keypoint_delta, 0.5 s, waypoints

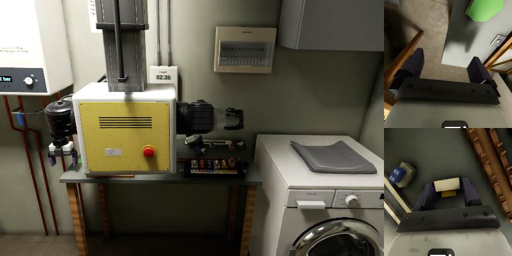R 65 676 1355, 50 85 -20, -37 0 -93, 56. L -612 643 1120, 0 100 0, 100 0 6, 94. Base. Camera 698, 1 37 93, 100 -2 0

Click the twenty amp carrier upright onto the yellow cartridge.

R500500500492501482506501519 L500500500 B500500500
